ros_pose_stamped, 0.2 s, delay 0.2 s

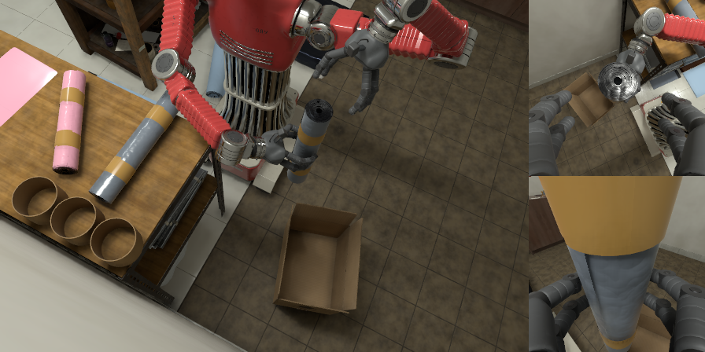R 412 348 901, -61 70 -37, 76 66 0, 61, tips 18 -39 146, 18 38 146, -18 40 146, -18 -40 146. L 366 371 1137, 42 -19 -89, -42 -91 0, 109, tips 18 62 147, 18 -63 147, -18 -63 147, -18 63 147. Camera 950 414 1851, -39 -13 -91, -45 89 7
right_pose: {position: {x: 0.4120, y: 0.3483, z: 0.9014}, orientation: {x: -0.344, y: -0.753, z: -0.233, w: 0.510}}
right_gripper: {position: 0.0613}
right_thumb: {thumb_x: 0.0185, thumb_y: -0.0389, thumb_z: 0.1460}
right_index: {index_x: 0.0184, index_y: 0.0384, index_z: 0.1460}
right_middle: {middle_x: -0.0184, middle_y: 0.0396, middle_z: 0.1465}
right_ring: {ring_x: -0.0184, ring_y: -0.0398, ring_z: 0.1458}
left_pose: {position: {x: 0.3656, y: 0.3706, z: 1.1373}, orientation: {x: 0.949, y: -0.209, z: 0.230, w: 0.049}}
left_gripper: {position: 0.1095}
left_thumb: {thumb_x: 0.0184, thumb_y: 0.0622, thumb_z: 0.1467}
left_index: {index_x: 0.0184, index_y: -0.0633, index_z: 0.1470}
left_middle: {middle_x: -0.0184, middle_y: -0.0633, middle_z: 0.1470}
left_ring: {ring_x: -0.0184, ring_y: 0.0633, ring_z: 0.1470}

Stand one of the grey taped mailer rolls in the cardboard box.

right_pose: {position: {x: 0.4119, y: 0.3478, z: 0.9033}, orientation: {x: -0.343, y: -0.753, z: -0.233, w: 0.511}}
right_gripper: {position: 0.0465}
right_thumb: {thumb_x: 0.0184, thumb_y: -0.0040, thumb_z: 0.1354}
right_index: {index_x: 0.0184, index_y: -0.0125, index_z: 0.1253}
right_middle: {middle_x: -0.0184, middle_y: -0.0123, middle_z: 0.1257}
right_ring: {ring_x: -0.0184, ring_y: 0.0105, ring_z: 0.1262}
left_pose: {position: {x: 0.3820, y: 0.3614, z: 1.1020}, orientation: {x: 0.950, y: -0.209, z: 0.226, w: 0.050}}
left_gripper: {position: 0.0983}
left_thumb: {thumb_x: 0.0184, thumb_y: 0.0578, thumb_z: 0.1467}
left_index: {index_x: 0.0184, index_y: -0.0562, index_z: 0.1469}
left_middle: {middle_x: -0.0184, middle_y: -0.0562, middle_z: 0.1469}
left_ring: {ring_x: -0.0184, ring_y: 0.0562, ring_z: 0.1470}
